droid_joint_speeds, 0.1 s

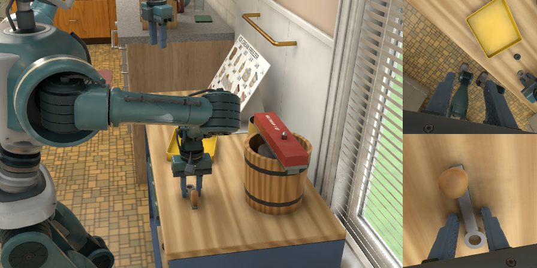R joints 84 20 -122 97 -100 57 8, 399 -71 13, -1 1 -100, -96 29 1, 32. L joints 138 46 -125 101 -59 88 -124, 439 245 380, 1 0 -100, 20 -98 0, 40. Torso joints 412. Base. Camera -88 -1065 786, 41 79 -46, 89 -46 1

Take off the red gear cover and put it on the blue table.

[0.30, 0.16, 0.16, 0.26, 0.22, 0.23, -0.06, 0.71, 0.01, 0.00, 0.00, 0.01, 0.00, 0.00, 0.00, 0.63, 0.000, 0.000, 0.000, 0.00]
